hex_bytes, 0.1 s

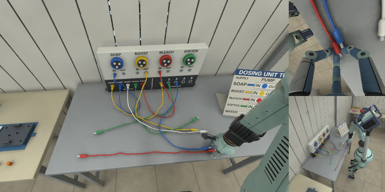R 350 661 216, 1 100 2, 75 -1 66, 13, tips 0 -16 146, 18 9 146, -6 2 146. Base. Head -6 49. Camera 675, 0 75 66, 100 0 0

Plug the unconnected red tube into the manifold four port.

800800800800800800FFF8008008007EE7F87F680C7F87F7800800800800800
